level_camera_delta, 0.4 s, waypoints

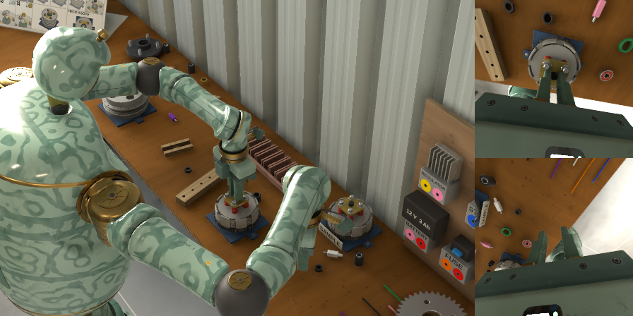R 97 1212 1074, -1 100 0, -18 0 -98, 26. L -48 1266 1339, 0 100 0, 57 0 -82, 11. Base. Camera 1363, -2 65 76, 100 4 0

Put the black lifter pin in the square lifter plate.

R500500500 L500500500500500500515
